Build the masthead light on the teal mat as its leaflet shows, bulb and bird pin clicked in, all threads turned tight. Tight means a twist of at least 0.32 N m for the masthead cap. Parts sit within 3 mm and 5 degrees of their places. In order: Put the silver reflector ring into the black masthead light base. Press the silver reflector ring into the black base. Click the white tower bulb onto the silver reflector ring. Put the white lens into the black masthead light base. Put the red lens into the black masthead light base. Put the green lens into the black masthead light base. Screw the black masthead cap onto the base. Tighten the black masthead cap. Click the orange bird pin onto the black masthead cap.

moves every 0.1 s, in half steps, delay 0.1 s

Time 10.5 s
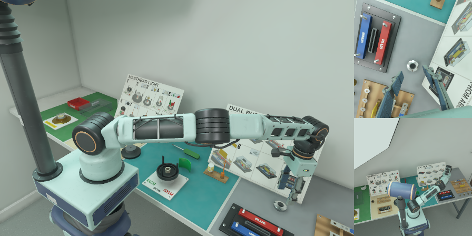C529 R611658395500600500501500600064e527576373

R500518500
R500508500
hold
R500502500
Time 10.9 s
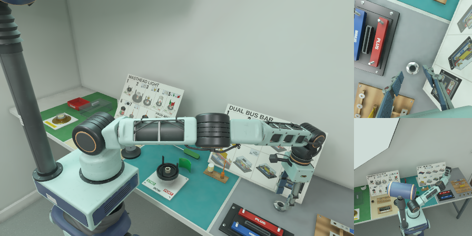C529 R611663395500600500501500600064e528579373

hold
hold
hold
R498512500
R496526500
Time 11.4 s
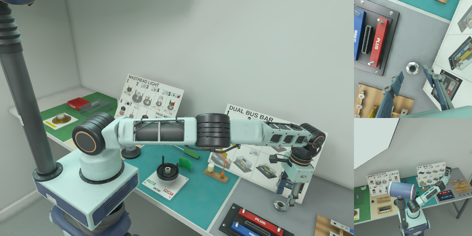C529 R611664395500600500501500600064e528579373

R496532500
R498526500
R500516500
R500508500
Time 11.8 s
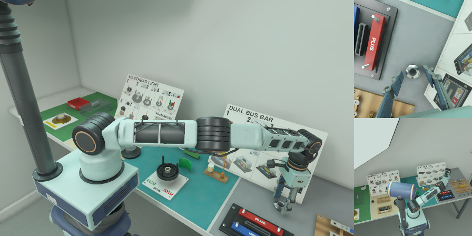C529 R610670395500600500501500600064e528581372

hold
hold
hold
R500500500500500500475
hold
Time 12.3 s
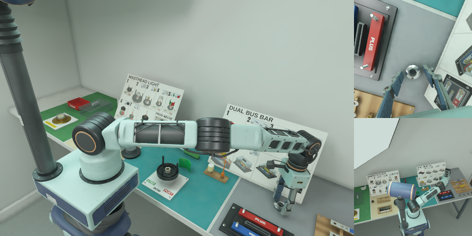C529 R610671395500600500501500600064e528582372

hold
hold
hold
hold
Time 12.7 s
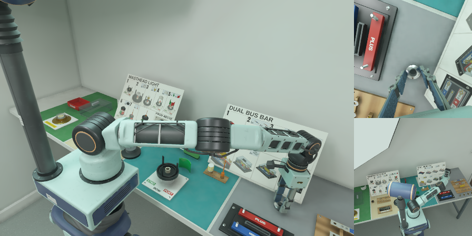C529 R610671395500600500501500600043e528582372

R500500500500500500493
R500500500500500500504
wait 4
R500486500
R500468500
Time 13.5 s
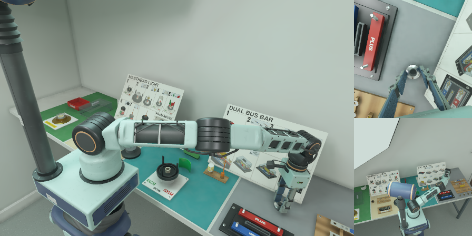C529 R610671395500600500501500600043e528582372

R500444500
R500428500
R502418498
R500418500
